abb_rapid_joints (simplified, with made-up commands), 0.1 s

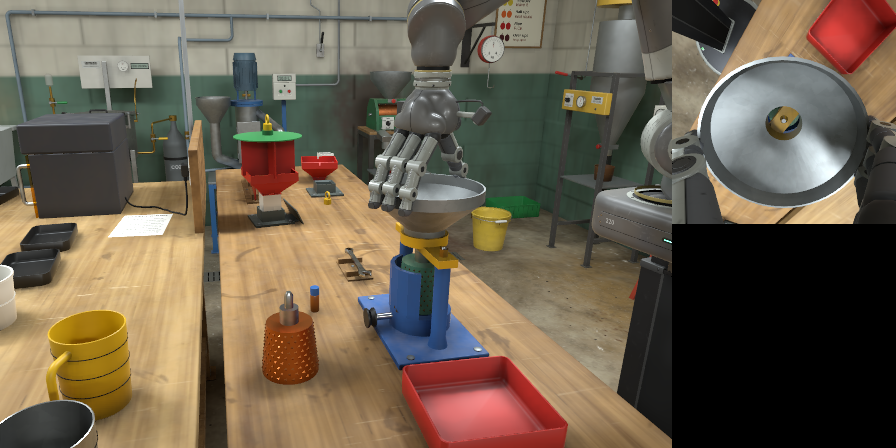R joints 42 13 31 111 -27 69 -52, 512 -116 260, -1 0 -100, 90 43 -1, 152, tips 0 -109 165, 30 103 170, 0 107 167, -30 103 169. Torso joints 813. Camera 982 648 486, -35 -89 -30, -93 37 0
MoveAbsJ [42.2,12.8,31.3,110.6,-26.9,69.2,-51.9], v10, fine, tool0;
g_MoveTo 152.3;
Set_thumb [0.0,-109.3,164.6];
Set_index [30.3,103.4,169.8];
Set_middle [0.0,107.2,167.2];
Set_ring [-30.3,103.2,169.4];
Set_torso [812.6];

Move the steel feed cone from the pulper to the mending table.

MoveAbsJ [42.4,12.0,31.4,110.2,-26.8,70.5,-52.7], v40, fine, tool0;
Set_thumb [0.0,-89.2,175.5];
Set_index [30.3,94.4,174.2];
Set_middle [0.0,94.9,173.8];
Set_ring [-30.3,93.8,174.0];
